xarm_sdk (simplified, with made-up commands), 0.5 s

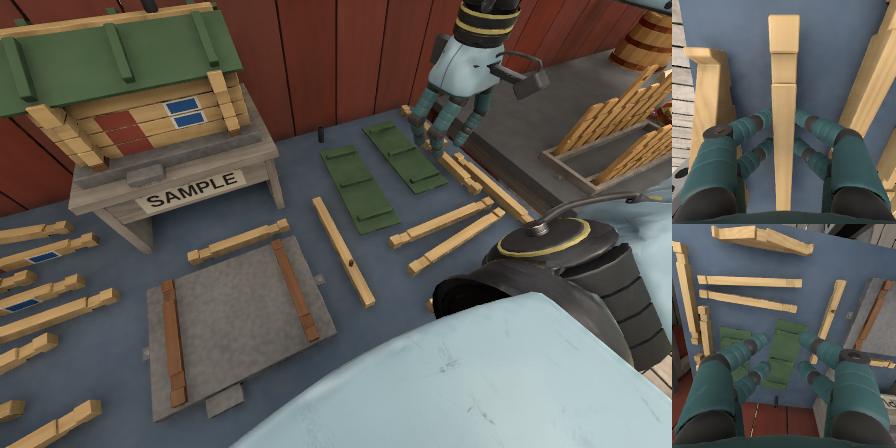R 301 -371 1085, 0 0 -100, 0 100 0, 29, tips 19 -23 131, 19 23 131, -19 23 131, -19 -23 131. L 345 472 834, 0 0 -100, 100 -3 0, 15, tips 19 15 129, 19 -16 130, -19 -16 130, -19 16 130. Base. Camera 111 -41 1338, 48 -33 -81, -57 -82 0
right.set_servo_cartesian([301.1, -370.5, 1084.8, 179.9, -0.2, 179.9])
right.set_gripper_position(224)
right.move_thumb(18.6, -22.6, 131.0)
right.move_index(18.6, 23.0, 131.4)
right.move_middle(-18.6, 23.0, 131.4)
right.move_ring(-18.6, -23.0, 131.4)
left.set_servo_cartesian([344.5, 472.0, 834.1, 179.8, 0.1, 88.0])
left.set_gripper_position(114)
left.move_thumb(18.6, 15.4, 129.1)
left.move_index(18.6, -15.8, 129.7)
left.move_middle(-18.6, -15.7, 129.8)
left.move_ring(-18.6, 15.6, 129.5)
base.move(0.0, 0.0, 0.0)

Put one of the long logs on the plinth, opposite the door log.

right.set_servo_cartesian([270.6, -480.7, 1006.8, 179.8, 0.1, 176.6])
right.move_thumb(18.6, -22.5, 131.2)
right.move_index(18.6, 22.9, 131.4)
right.move_middle(-18.6, 22.9, 131.4)
right.move_ring(-18.6, -22.9, 131.4)
left.set_servo_cartesian([355.0, 381.3, 875.4, 180.0, 0.5, 86.0])
left.set_gripper_position(3)
left.move_thumb(18.6, -8.7, 115.3)
left.move_index(18.6, 22.2, 103.8)
left.move_middle(-18.6, 22.6, 102.7)
left.move_ring(-18.6, -22.3, 103.5)
